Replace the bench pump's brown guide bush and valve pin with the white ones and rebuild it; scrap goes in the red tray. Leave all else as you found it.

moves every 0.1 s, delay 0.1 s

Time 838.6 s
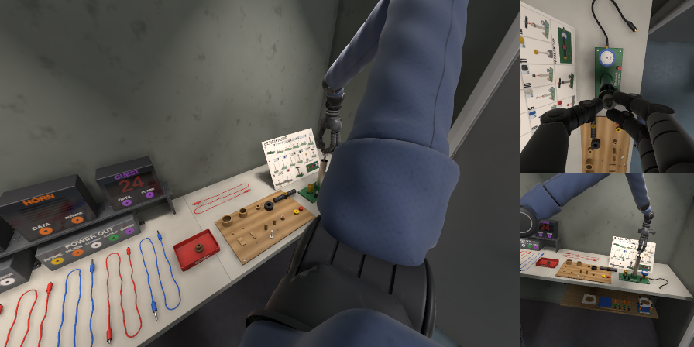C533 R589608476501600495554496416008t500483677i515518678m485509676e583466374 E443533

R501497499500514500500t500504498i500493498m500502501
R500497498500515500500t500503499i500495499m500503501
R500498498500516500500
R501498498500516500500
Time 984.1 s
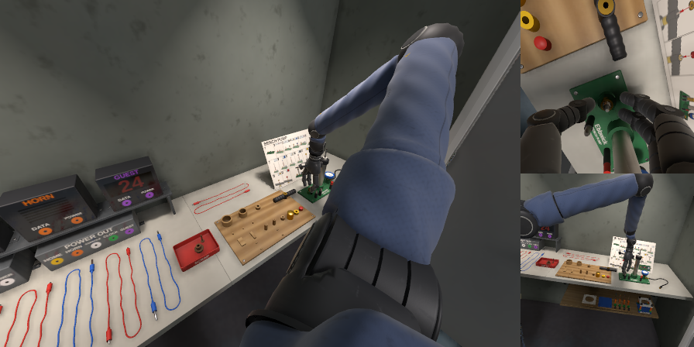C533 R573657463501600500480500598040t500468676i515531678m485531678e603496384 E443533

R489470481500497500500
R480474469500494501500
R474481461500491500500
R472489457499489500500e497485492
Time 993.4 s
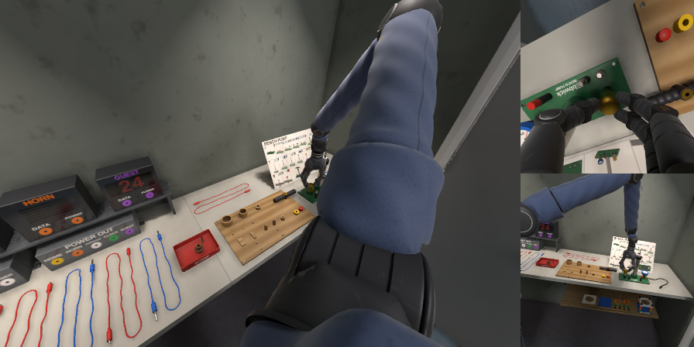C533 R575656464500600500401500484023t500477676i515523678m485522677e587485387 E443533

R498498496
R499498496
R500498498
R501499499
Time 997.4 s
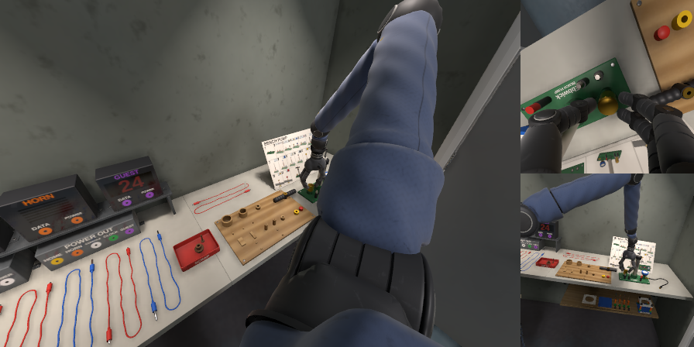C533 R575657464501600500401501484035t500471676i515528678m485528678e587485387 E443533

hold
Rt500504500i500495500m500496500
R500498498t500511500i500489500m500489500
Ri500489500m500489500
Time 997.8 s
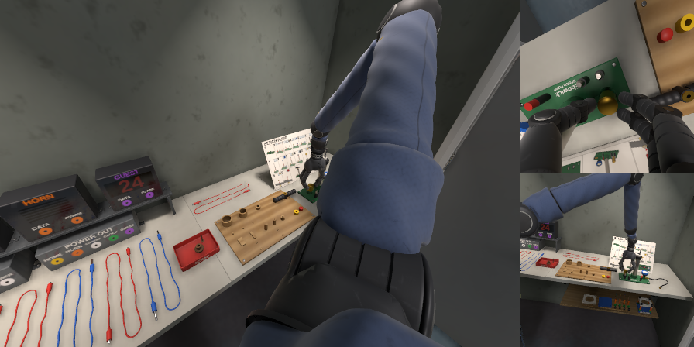C533 R575657464501600501401501483032t500472676i515526678m485527678e587485387 E443533

Rt500499500i500501500m500501500
Rt500504497i500499498m500500498
Rt500510495i500495496m500496496
R500498499500505500500t500512495i500492497m500492497
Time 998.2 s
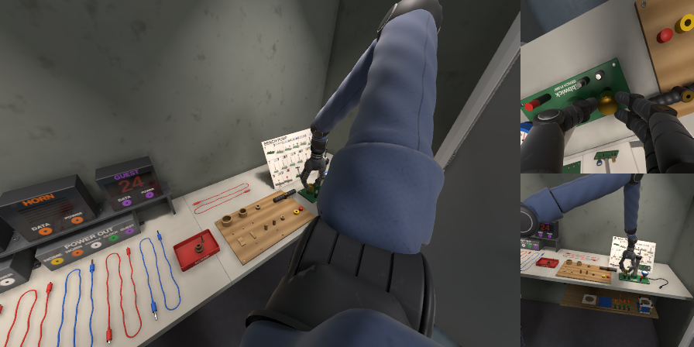C533 R575657464501600501401501483026t500474676i515522678m485523677e587485387 E443533

R500498498500524501500t500513496i500491498m500491498e511511501
R500497498500543501500
R500497497500551501500
R500498497500552501500t500513496i500491497
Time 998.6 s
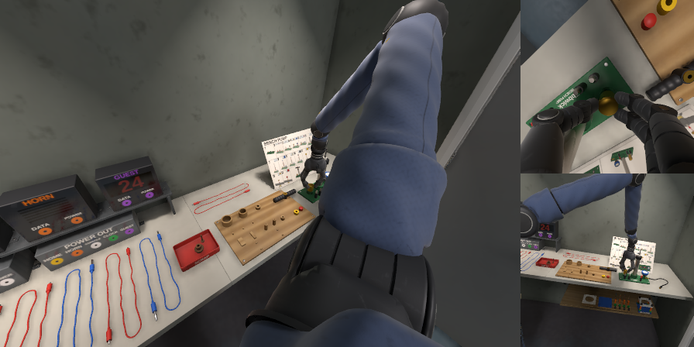C533 R575657463500600500404500527023t500475676i515521678m485522677e596489385 E443533

R500498497500551500500m500491497e520520499
R500498497500550500500
R499498498500550500500
R499498498500550501500e516520499
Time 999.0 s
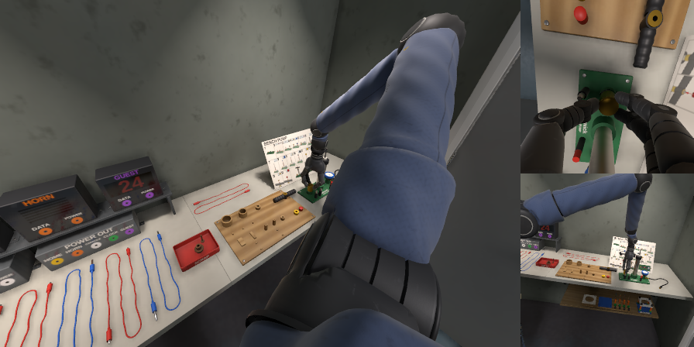C533 R575657463500600501451500587023t500476676i515521678m485522677e605496383 E443533

R500498498500550501500
R500497498500551500500
R499497498500538500500
R500498498500516500500
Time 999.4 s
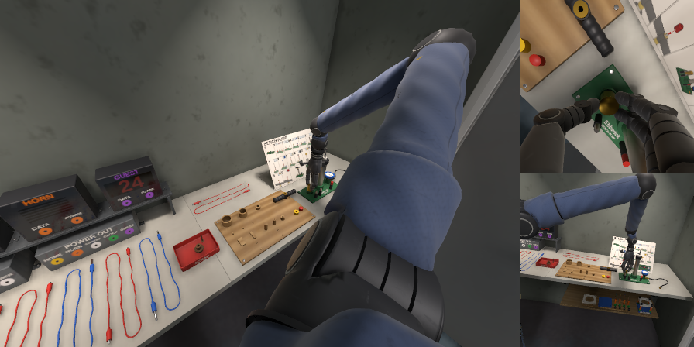C533 R574657463500600500523500597023t500477676i515522678m485523677e611502381 E443533

hold
R500497498500500500500
hold
Rt500510497
R501497498500499500500t500505498i500495498m500495498
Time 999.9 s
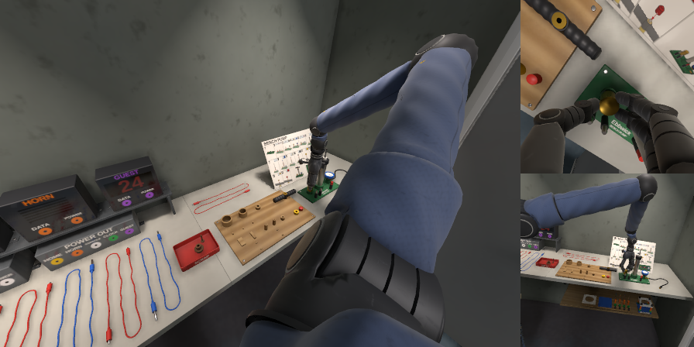C533 R574657463500600500531500595023t500477676i515522678m485523677e611503381 E443533

R501497498500498500500t500499500i500501500m500501500
R501497498500492500500t500498500i500502500m500502500
R501497498500484500500t500497500i500502500m500503500
R501496499500471500500t500496500i500503500m500503500
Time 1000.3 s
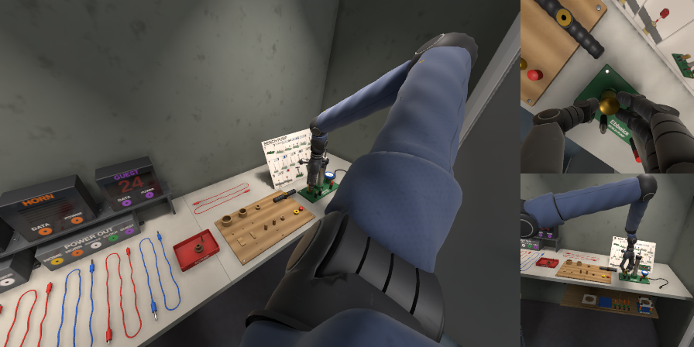C533 R574657463500600500519500598028t500475676i515525678m485525678e610501381 E443533

R501496499500458500500t500497500e484490507
R501496499500452499500m500501500e481487508
R501497499500450499500t500499500i500502500m500501500e481489508
R501498500500449500500t500499500
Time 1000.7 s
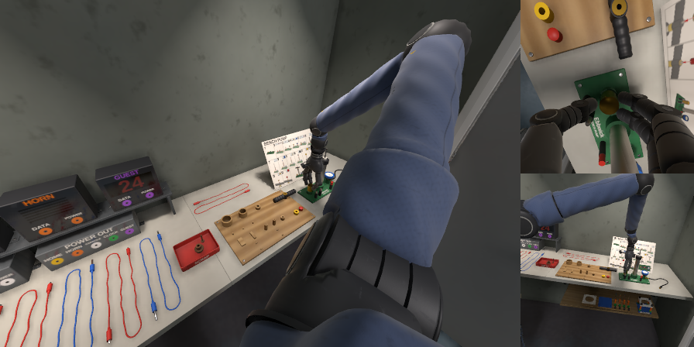C533 R575656463501600500452500587033t500472676i515527678m485527678e603495383 E443533

R501499499500449500500t500498501
R501499500500450500500e478491509
R501499500500449500500
R500500499500452500500
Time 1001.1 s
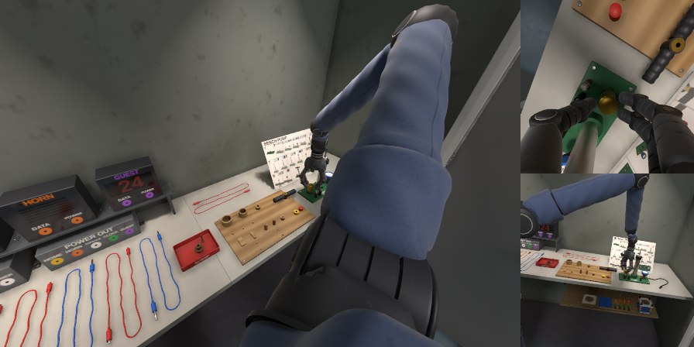C533 R575657464500600500404501528036t500470677i515529678m485528678e593488386 E443533

R500500499501460500500
R500499499501471500500
R500499499500486500500
hold
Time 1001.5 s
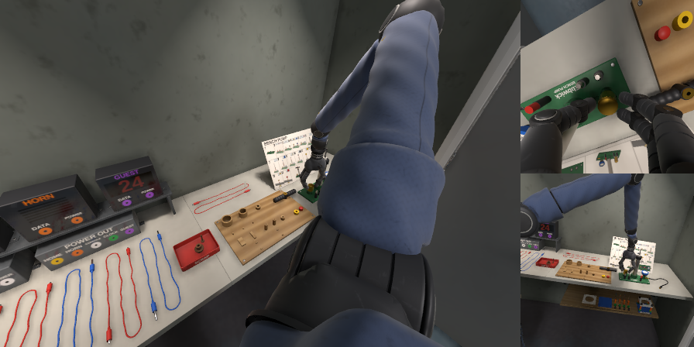C533 R575657464500600500401500484036t500470677i515529678m485528678e588486387 E443533

R500498499500500500500
hold
Rt500507500i500494500m500495501
Rt500512500i500488500m500489501
Rt500502500i500499500m500499500
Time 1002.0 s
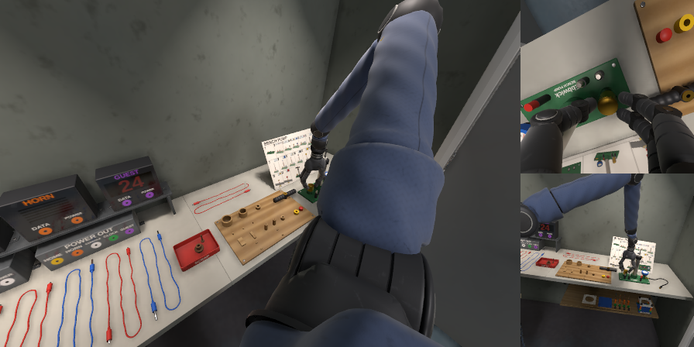C533 R575657464501600500401500484028t500474677i515524678m485524679e588486387 E443533

Rt500504498i500498499m500499499
Rt500509495i500496497m500496497
Rt500514494i500491496m500491496
R500498498501506500500
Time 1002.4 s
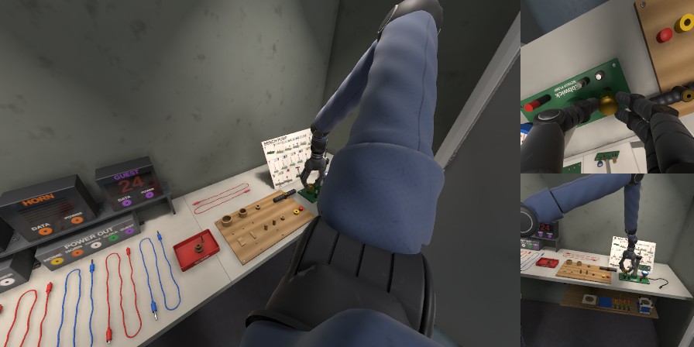C533 R575657464501600500401500484024t500476676i515522677m485523677e588486387 E443533

R500497498501526500500t500514495i500491497m500490497e511511501
R500497497500544501500i500491498
R500497497500551501500
R500497497500552501500e522520498
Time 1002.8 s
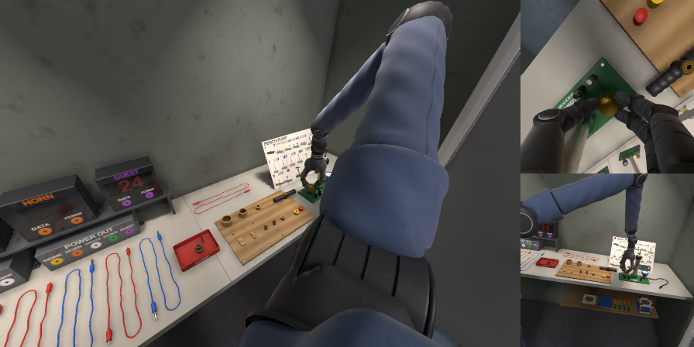C533 R575657463500600500408500538023t500476676i515522677m485523677e596490385 E443533

R499497497500553500500
R499497498500553500500
R499497498500551501500
R499497498500550501500e515520500
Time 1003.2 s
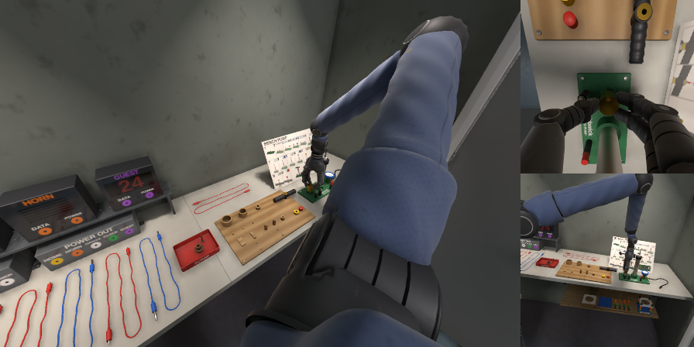C533 R575657463500600500463500593023t500477676i515522678m485523677e605497382 E443533

R499497498500551500500
R499497498500550500500
R500498499500533500500
R500497499500513500500
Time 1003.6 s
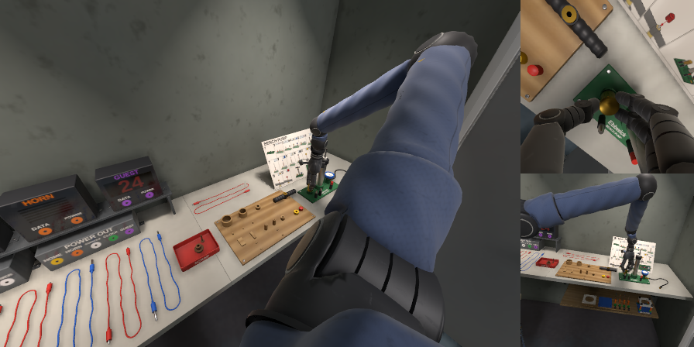C533 R574657463500600500528500596023t500477676i515522678m485523677e611502381 E443533

hold
hold
R501497498500498500500t500510497i500491497m500491497
R501497498500496500500t500504499i500496499m500496499
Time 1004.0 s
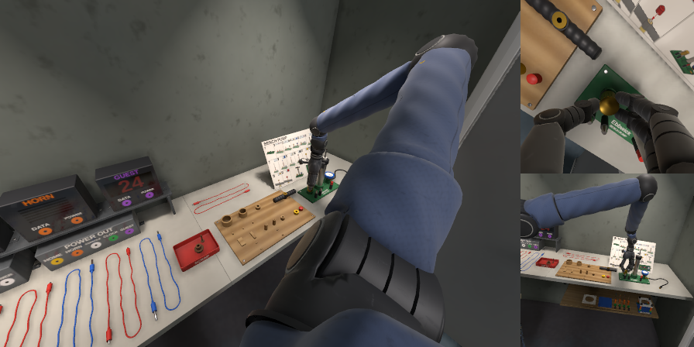C533 R574657463500600500530500596023t500477676i515522678m485523677e611503381 E443533

R501497498500490500500t500499500i500501500m500501500
R501496498500480500500t500498500i500502500m500502500
R501496498500466500500t500497500i500503500m500503500e487492506
R501496499500455499500t500497500i500502500m500503500
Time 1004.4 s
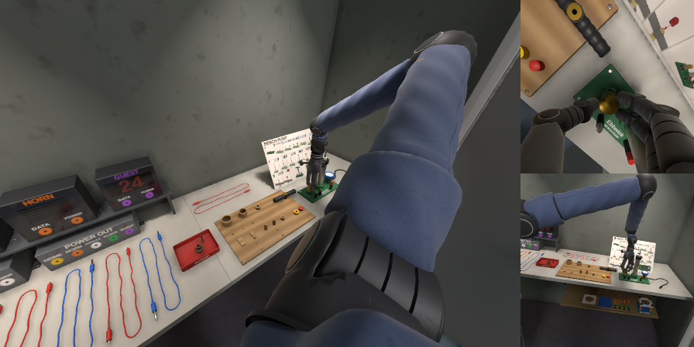C533 R574657463500600500499500600028t500475676i515526678m485525678e608499382 E443533

R500497499500450499500
R501497499500449500500i500502500
R501497500500449500500t500498500e480490508
R501499500500450500500m500501500
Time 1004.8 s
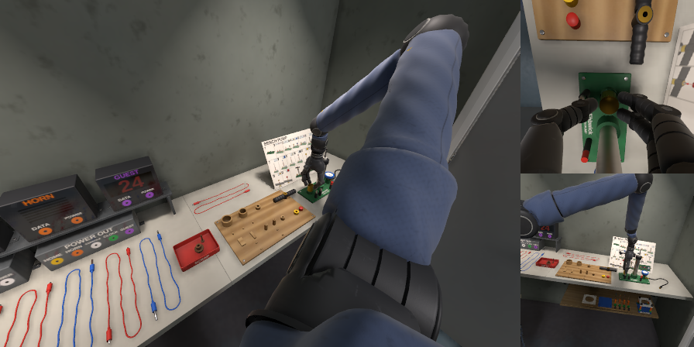C533 R575656463501600500429500571033t500472676i515528678m485528678e600492384 E443533

R500500500500450500500t500498500
R500500500500449500500e477492510
R501500499500455500500
R500499499501464500500
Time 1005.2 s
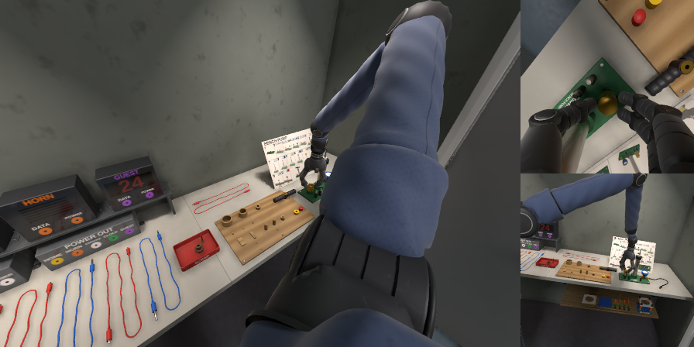C533 R575657464500600500400500504035t500470676i515528678m485528678e590487387 E443533

R500499499501477500500
R500499499500491500500
R500498499
hold
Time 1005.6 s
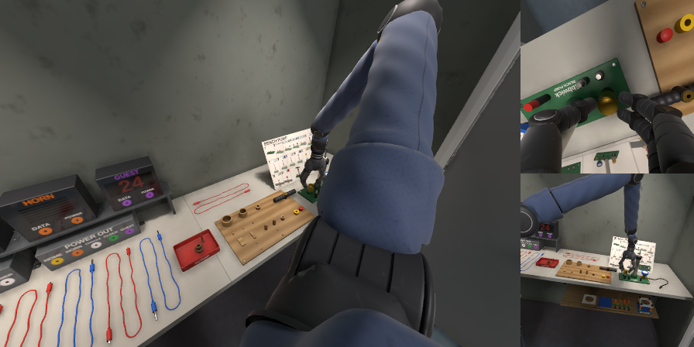C533 R575657464500600500401500483035t500470676i515528678m485528678e588486387 E443533

Ri500499500
Rt500508500i500490500m500491500
Rt500511500i500488500m500488500
Rt500505500i500497500m500497500
Rt500503498i500499498m500500499
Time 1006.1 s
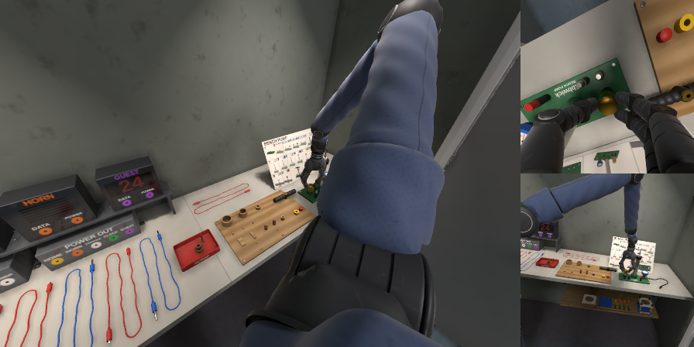C533 R575657464500600500401500484025t500475677i515522679m485522679e588486387 E443533

Rt500508496i500495496m500497497
Rt500513495i500490496m500492497
R500498498500513500500i500491497m500492497
R500498498501535500500t500513496i500490498m500491498e516513499
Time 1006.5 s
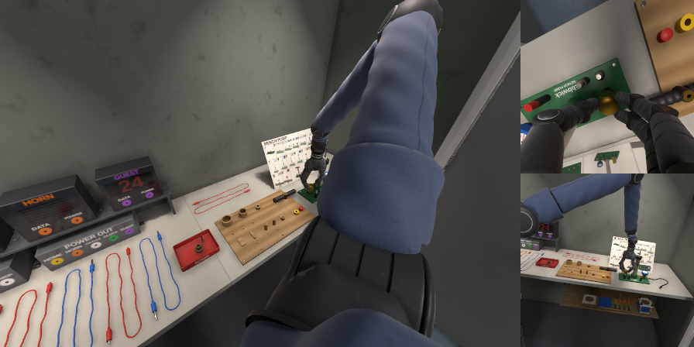C533 R575657464500600500400500492024t500476676i515522677m485522677e589486387 E443533

R500498497501548501500
R500497497500551501500i500490497
R500498497500552501500m500491497
R500498498500551500500e519520499
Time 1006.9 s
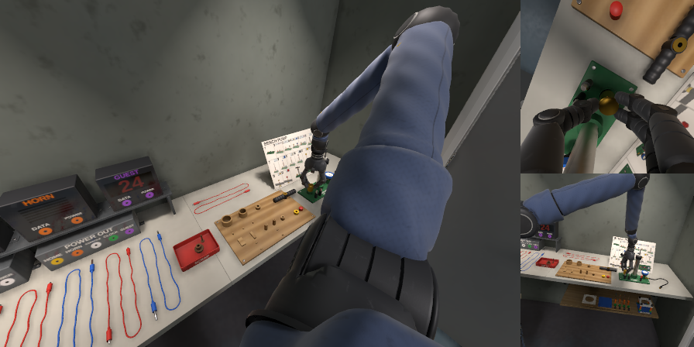C533 R575657463500600501422500563023t500476676i515522678m485522678e600492384 E443533

R500498498500550500500
R499498498500550501500
R499498498500550501500e515519499
R500498498500550500500
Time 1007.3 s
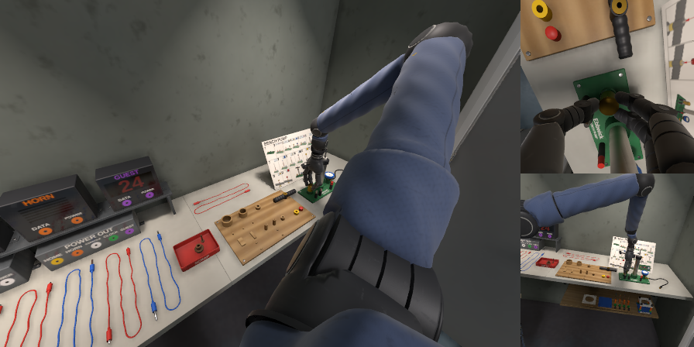C533 R574657463500600500487500599023t500476676i515522678m485522678e607499382 E443533

R499497498500546500500
R500497498500527500500
R500498498500509500500
hold
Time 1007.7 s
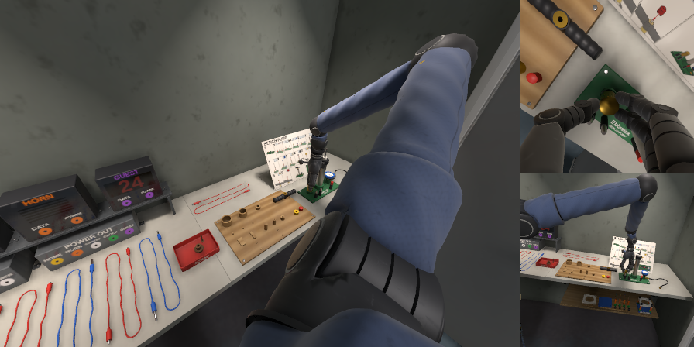C533 R574658463501600500531500595023t500477676i515522678m485523678e611503381 E443533

hold
R501497498500498500500t500508497i500492498m500493498
R501497498500496500500t500502499i500498499m500498499
R501497498500489500500t500499500i500501500m500501500
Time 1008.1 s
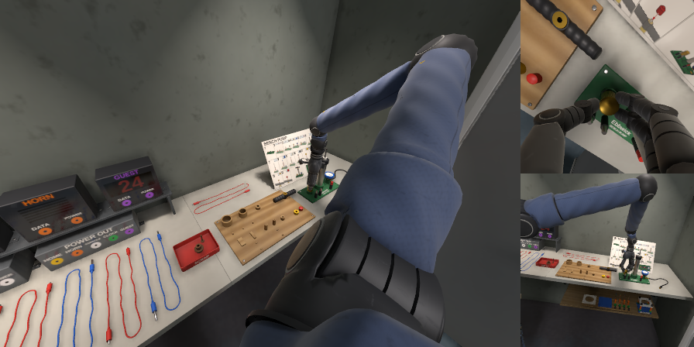C533 R574657463501600500529500596024t500477676i515523678m485523678e611503381 E443533

R501496498500479500500t500498500i500502500m500502500
R501496499500466500500t500497500i500503500m500503500
R501496499500455500500t500496500m500503500e484489507
R501497499500450499500m500503500e481488508
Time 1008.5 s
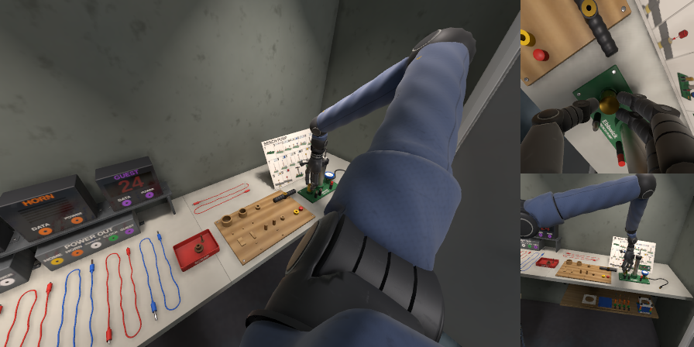C533 R574657463500600500480500598031t500473676i515526678m485527678e607498382 E443533

R501497499501449499500i500502500
R501498500500449500500t500499500m500501500
R501498500500450500500t500499501e479491509
R501499500500450500500
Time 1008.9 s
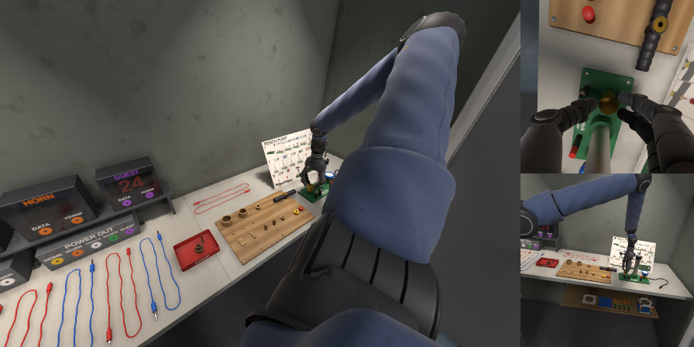C533 R575657463501600500417500556034t500471676i515528678m485528678e598491384 E443533

R500500500500449499500
R500501499500455500500t500499500e478496511
R500500499500464500500
R500498499501477500500
